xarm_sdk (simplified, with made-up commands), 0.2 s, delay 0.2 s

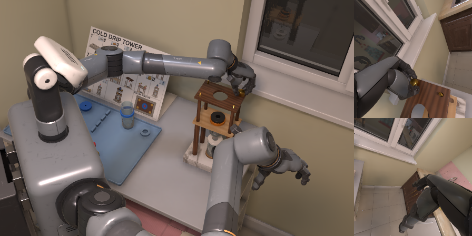R 542 -224 1338, 0 0 -100, 100 0 0, 96, tips 17 -13 122, 29 106 123, 6 107 125, -18 107 121. L 732 254 1159, 0 2 -100, -100 1 0, 17, tips 17 -30 123, 25 -64 124, 6 -63 124, -13 -40 60. Base. Camera -14 -780 2315, 30 62 -72, 91 -40 3
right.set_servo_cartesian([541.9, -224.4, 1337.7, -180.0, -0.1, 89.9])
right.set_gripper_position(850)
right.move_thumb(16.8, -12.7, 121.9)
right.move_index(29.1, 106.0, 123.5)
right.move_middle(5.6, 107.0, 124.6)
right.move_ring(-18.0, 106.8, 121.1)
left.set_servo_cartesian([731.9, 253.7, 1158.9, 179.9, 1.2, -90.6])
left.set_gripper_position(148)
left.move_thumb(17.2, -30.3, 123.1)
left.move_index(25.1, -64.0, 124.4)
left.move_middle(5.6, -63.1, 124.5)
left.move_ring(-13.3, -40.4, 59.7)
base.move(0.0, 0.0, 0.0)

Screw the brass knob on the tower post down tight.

right.set_servo_cartesian([541.9, -224.0, 1337.7, -180.0, 0.0, 89.9])
left.set_servo_cartesian([733.4, 255.2, 1159.8, 179.6, 0.6, -138.4])
left.set_gripper_position(18)
left.move_thumb(17.8, -40.2, 120.2)
left.move_index(25.1, -58.7, 122.7)
left.move_middle(5.6, -57.8, 122.6)
left.move_ring(-13.3, -41.4, 56.9)
